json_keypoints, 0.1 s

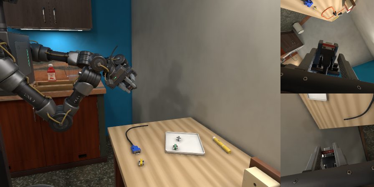R 634 -201 229, 76 13 -64, -65 24 -72, 30. L 631 -171 243, -16 -97 -16, 65 -23 72, 55. Camera 407 -1095 440, 29 92 -25, 96 -30 0
{"right": {"points": [543.5, -216.9, 306.2, 650.4, -207.1, 247.2, 618.0, -195.4, 211.3]}, "left": {"points": [650.7, -54.0, 262.6, 655.6, -179.4, 270.0, 606.7, -162.2, 216.1]}}

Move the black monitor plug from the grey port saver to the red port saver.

{"right": {"points": [543.3, -217.0, 306.1, 640.6, -203.7, 236.4, 627.5, -198.9, 222.0]}, "left": {"points": [652.1, -43.9, 264.0, 657.0, -169.3, 271.3, 608.1, -152.0, 217.4]}}
